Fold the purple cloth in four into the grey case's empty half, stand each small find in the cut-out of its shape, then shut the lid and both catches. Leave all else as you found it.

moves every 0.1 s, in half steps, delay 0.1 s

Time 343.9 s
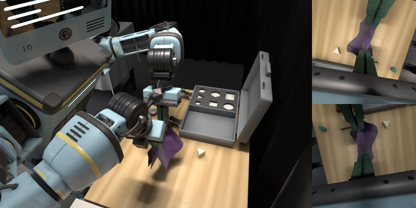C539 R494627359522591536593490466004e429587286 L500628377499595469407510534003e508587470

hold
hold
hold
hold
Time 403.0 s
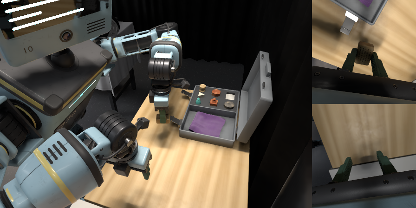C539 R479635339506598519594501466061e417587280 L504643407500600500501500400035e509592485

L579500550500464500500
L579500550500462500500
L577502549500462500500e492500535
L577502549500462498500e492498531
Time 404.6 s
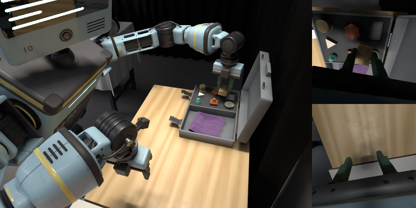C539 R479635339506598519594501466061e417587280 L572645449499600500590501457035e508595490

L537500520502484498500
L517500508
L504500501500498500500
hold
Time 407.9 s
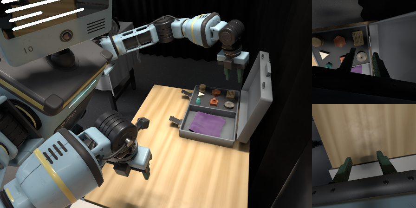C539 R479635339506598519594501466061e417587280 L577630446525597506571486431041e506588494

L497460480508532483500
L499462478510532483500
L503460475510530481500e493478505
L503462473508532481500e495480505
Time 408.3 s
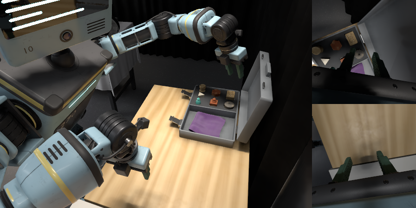C539 R479635339506598519594501466061e417587280 L577622441539592505550483415041e505584495

L505462475508532483509e494480503
L507464475508532483500e496484501
L509462473510532481509
L510464470508532481500
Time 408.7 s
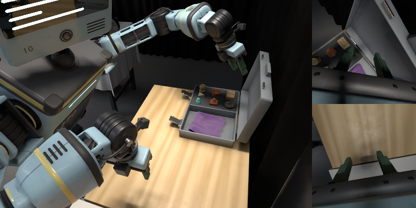C539 R479635339506598519594501466061e417587280 L578614436552586499526484405059e504581496

L512462470508532483509
L512464470508530483500
L514466468508530481509
L516466468510532481500
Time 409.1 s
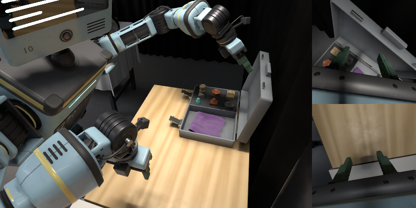C539 R479635339506598519594501466061e417587280 L581606429562578491501488401077e504579495

L516466468510532481510
L516466468508532481500
L516466468508532483508
L516468470508530483500
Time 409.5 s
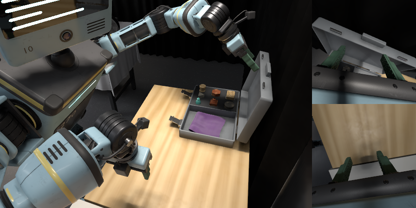C539 R479635339506598519594500466061e417587280 L584598422568570480476496403095e504579494

L511476476504522487500e499490494
L505490489e498492498
hold
hold
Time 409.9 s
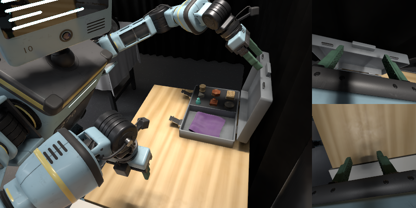C539 R479635339506598519594501466061e417587280 L586595419570567475466500406095e504578493

hold
L519514492
L538530485
L544538482
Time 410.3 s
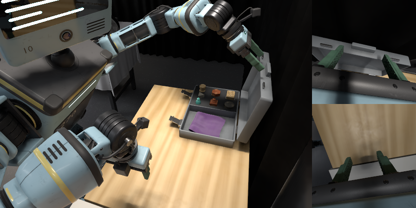C539 R479635339506598519594500466061e417587280 L590598417570567475466500406095e505579490

L536532485
L519518492
hold
L500500500
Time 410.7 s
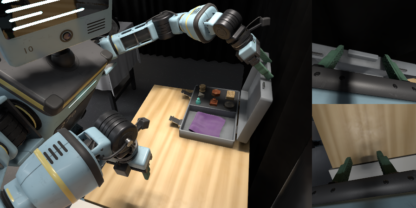C539 R479635339506598519594501466061e417587280 L595602415570567475466500406095e506582485

L500502500500500500471
hold
hold
hold
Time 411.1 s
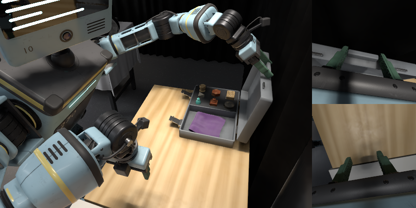C539 R479635339506598519594501466061e417587280 L595603416570567475467500406070e506582486

L494498499
L471494508502500502500
L444490517502500504500
L418490524503500508500e481482559
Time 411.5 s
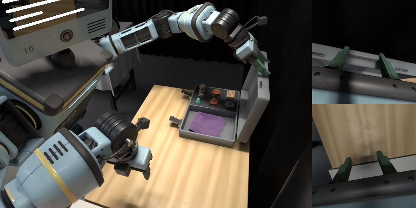C539 R479635339506598519594501466061e417587280 L589602418570567476466501406070e505581491

L405496530501500510500e478484565
L403504530501500510500e476490566
L403514530503500510507e476496562
L403524530503502512506e477504557
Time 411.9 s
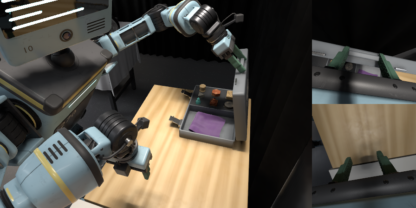C539 R479635339506598519594501466061e417587280 L570602425566571477467501406070e500579505

L405532530503502512500e477506553
L409542530503500510500
L415550529503500510500
L419558526503500512500
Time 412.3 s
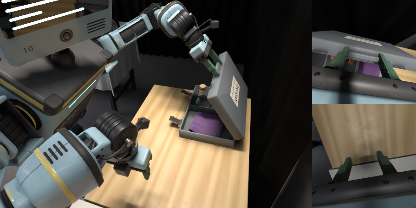C539 R479635339506598519594501466061e417587280 L550611431562575478466500406070e496582516

L425564526503500512500
L432572523503500510500e484522534
L438580522503500510500e487526528
L446586519503500510500e491526521
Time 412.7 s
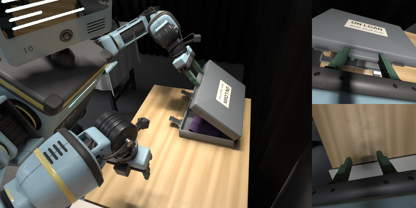C539 R479635339506598519594500466061e417587280 L536626436557579480466500406070e492587523

L454592516503500512500
L467588512503500510500
L475584509503500512500
L487562506503500508500
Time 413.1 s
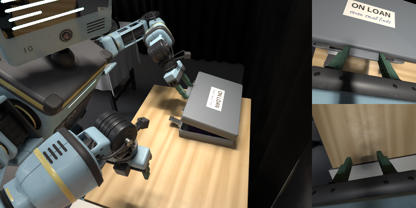C539 R479635339506598519594500466061e417587280 L527643439553583481466500406070e492594526

L494546503503500506500
L498536500
L498532500501500504500
L500522500
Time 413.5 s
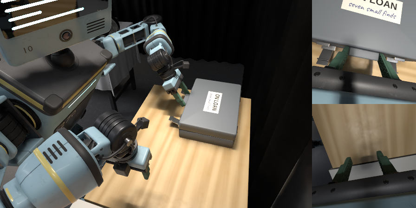C539 R479635339506598519594500466061e417587280 L526652440551584482466500406070e492597526

hold
hold
L502510500501500504514
L502510500501500504512
L502506500
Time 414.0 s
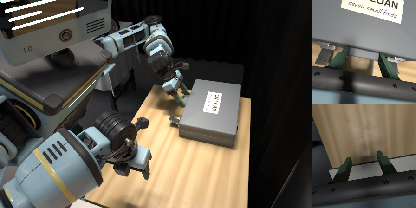C539 R479635339506598519594501466061e417587280 L526653440550585482466500406083e493598526

R500500500
L498500502502500502493
L480498517503500510500e493490509
Re498496500 L458496534506500519487e481486523
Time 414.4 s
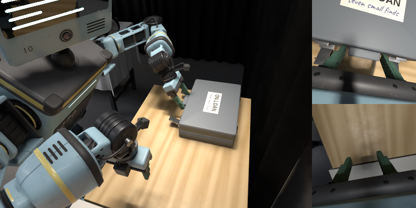C539 R479635339506598519594501466061e417587280 L525653440549586483466500406080e492597527

L444498548509500527500
L440502564512500531460
L457508576507500521460
L478520581503500512460
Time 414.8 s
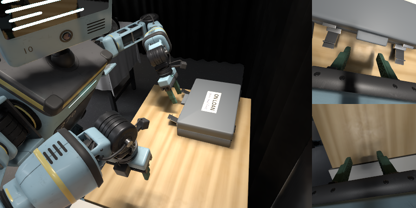C539 R479635339506598519594500466061e417586280 L514653451532594488466500406049e484598536

L498530577503500506460
L514534565502500502472
L532532542
L541524521
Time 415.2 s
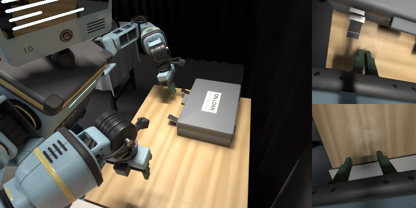C539 R479635339506598519594500466061e417586280 L515659466529595490466500406000e473603544

L543504503
L541486491
Re500500500 L536472485e522482483
L536466485e522480483
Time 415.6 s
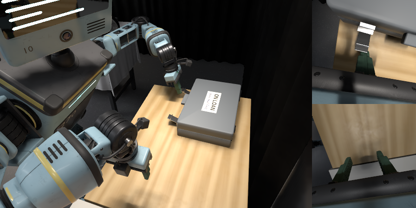C539 R479635339506598519594500466061e417586280 L523659467529595490466500406000e476601542

L537474487e522486483
L535480488e520488483
L521490491
L508496497
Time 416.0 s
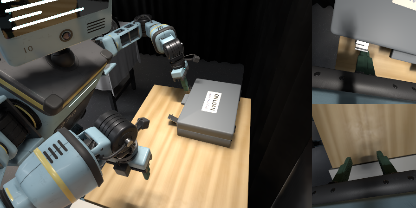C539 R479635339506598519594500466061e417586280 L530654464528595490466500406000e481598538

hold
hold
L477498497
L447494493
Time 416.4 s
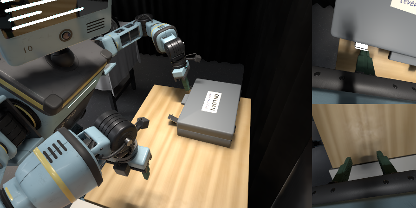C539 R479635339506598519594501466061e417586280 L529654464529595490466500406000e480598539

L425496479
L421498462
L431506434
L446512412e568476433
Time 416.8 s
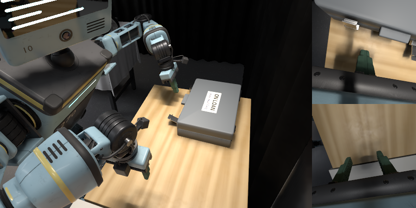C539 R479635339506598519594500466061e417586280 L513653455530595490466500406000e483598536

L453516401
L455516401
L458518405
L464520408e561494391
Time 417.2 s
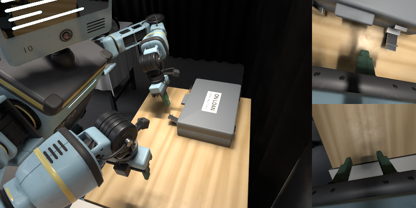C539 R479635339506598519594501466061e417586280 L503657435529595490466500406000e499594515

Re502506500 L484528423e543500408
L507530441
L527516460
L541494475
